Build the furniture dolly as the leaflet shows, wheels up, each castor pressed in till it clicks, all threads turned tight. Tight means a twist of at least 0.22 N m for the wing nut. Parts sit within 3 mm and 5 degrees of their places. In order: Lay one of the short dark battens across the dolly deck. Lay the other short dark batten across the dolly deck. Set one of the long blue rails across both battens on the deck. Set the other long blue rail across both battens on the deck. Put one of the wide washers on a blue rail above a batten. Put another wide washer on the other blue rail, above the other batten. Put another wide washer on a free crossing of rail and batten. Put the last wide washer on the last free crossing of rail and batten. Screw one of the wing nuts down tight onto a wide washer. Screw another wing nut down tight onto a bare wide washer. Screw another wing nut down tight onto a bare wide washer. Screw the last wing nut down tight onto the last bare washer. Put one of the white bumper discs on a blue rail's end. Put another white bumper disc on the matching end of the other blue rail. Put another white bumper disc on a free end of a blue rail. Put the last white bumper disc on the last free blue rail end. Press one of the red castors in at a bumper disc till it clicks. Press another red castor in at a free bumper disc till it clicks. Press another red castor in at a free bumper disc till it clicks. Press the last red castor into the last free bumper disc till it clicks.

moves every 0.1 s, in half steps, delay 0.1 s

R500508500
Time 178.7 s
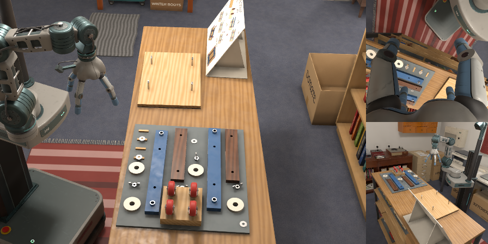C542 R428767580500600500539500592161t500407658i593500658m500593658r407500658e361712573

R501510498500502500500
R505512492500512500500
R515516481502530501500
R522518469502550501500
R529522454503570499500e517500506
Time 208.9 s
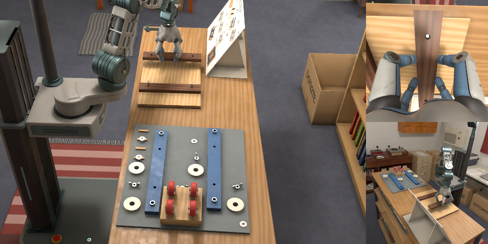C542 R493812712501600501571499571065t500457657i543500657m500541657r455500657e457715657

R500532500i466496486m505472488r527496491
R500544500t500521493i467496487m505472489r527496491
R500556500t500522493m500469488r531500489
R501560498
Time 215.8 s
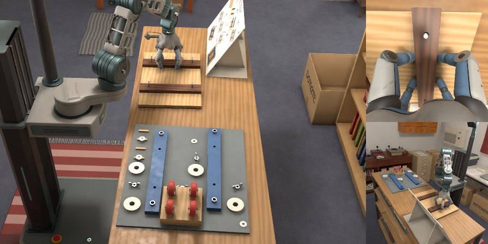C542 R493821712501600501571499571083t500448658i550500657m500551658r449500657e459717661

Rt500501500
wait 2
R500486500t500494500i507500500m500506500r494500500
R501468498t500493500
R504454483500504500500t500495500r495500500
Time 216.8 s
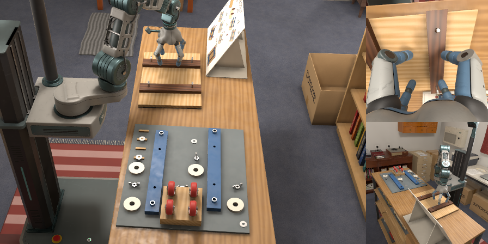C542 R496808697501600501580498559094t500443658i556500657m500556658r444500657e455711646

R516484368499538502500
R511492364499538502500
R505498366499538502500
R505502366499538502500
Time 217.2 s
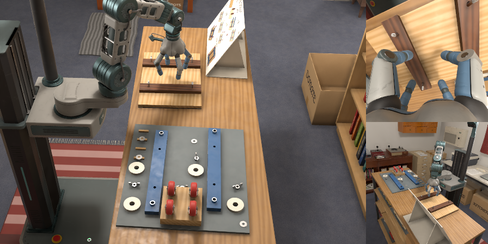C542 R499805668501600501594499535094t500443658i556500657m500556658r444500657e450707626

R505502366499538502500
R502502366499538502500
R498502366499538502500
R496504365500538500500
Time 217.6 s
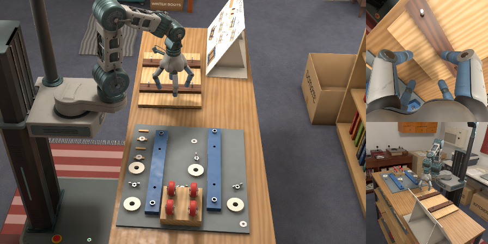C542 R499805639500600501600500507094t500443658i556500657m500556658r444500657e442706611

R495504366498538499500
R492502367497538501500
R490502368499538502500
R488502367499540502500
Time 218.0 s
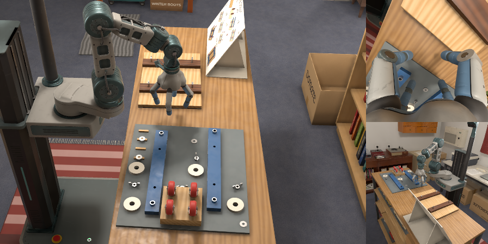C542 R498805611501600501598500479094t500443658i557500657m500556658r444500657e435706601

R485502367499540502500
R482504368497538501500
R481508367497538501500
R478512367500538500500
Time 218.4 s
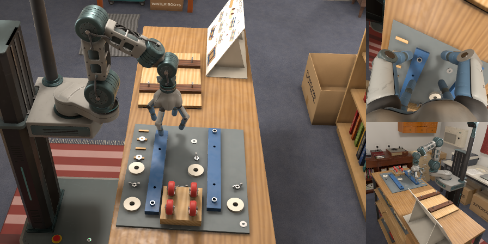C542 R494806582500600501587500451094t500443658i557500657m500556658r444500657e433706594

R476514371500538500500e502500456
R474516377497536501500e503502454
R474516388497532501500
R479514418498524499500
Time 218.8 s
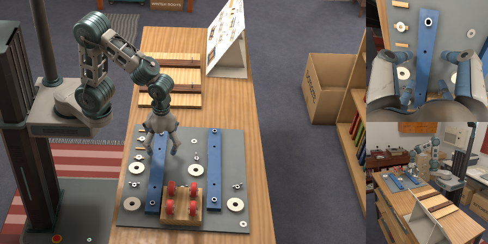C542 R489809556500600501572501430094t500443658i557500657m500556658r444500657e435707584

R486510448498514499500
R493506477497506501500
hold
hold
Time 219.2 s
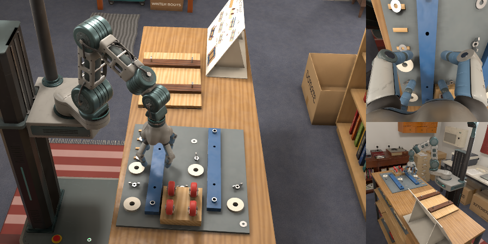C542 R487810549500600500567500426094t500443658i557500657m500556658r444500657e435707581

R501504503500500500500
hold
R500502500
hold
hold
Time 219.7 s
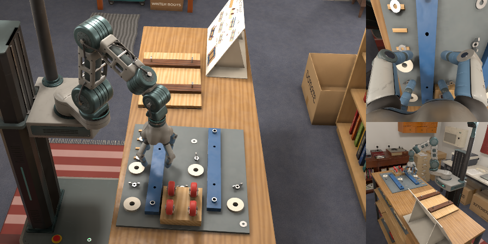C542 R487810549500600500567500426094t500443658i557500657m500556658r444500657e435707581

R501516503
R501534503
R501550503
R499556502
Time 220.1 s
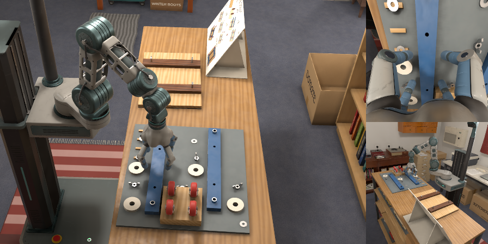C542 R487816549500600500567500426094t500443658i557500657m500556658r444500657e439708579

R500546500
R500532500
R500516500
hold
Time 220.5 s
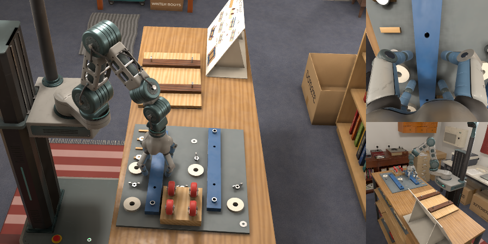C542 R487823549500600500567500426094t500443658i557500657m500556658r444500657e443709577

hold
Rt500505500i495500500m500495500r505500500
hold
Rt500505500i495500500m500495500r505500500
Rt500505500i495500500m500495500r505500500
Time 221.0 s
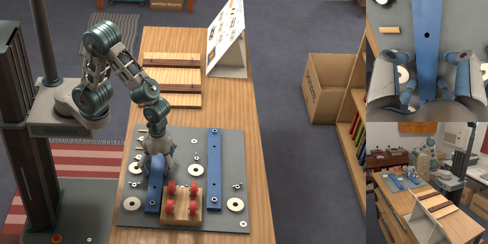C542 R487823549500600500567500426085t500448658i552500657m500552658r448500657e443709577

Rt500505500i495500500m500495500r505500500
Rt500505500i495500500m500495500r505500500
Rt500505500i495500500m500495500r505500500
Rt500506500i495500500m500495500r505500500
Rt500501500i495500500m500499500r505500500
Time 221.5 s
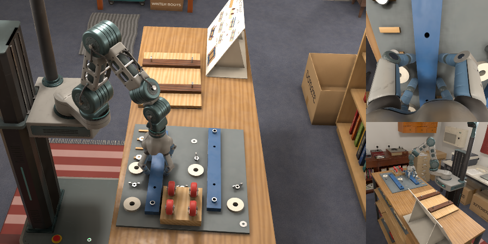C542 R487823549500600500567500426072t500455658i546500658m500546658r455500658e443709577

Rt500505499i493500499m500492499r507500499
Rt500515495i478500494m500477493r521500494
Rt500524492i465500487m500464486r534500487
Rt500526490i462500484m500461483r537500484
hold
Rt500524491m500463484
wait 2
R500484500
